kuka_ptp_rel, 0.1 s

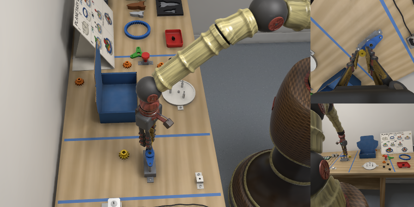R joints -37 41 23 63 0 53 51, 614 436 906, 0 0 -100, 24 97 0, 22. Torso joints 246. Camera 334 1213 2105, 20 -61 -77, -94 -33 2

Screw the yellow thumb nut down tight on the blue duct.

PTP_REL {A1 0.00, A2 -0.31, A3 0.20, A4 0.31, A5 0.04, A6 -0.53, A7 11.48}
GRIP(13.7)
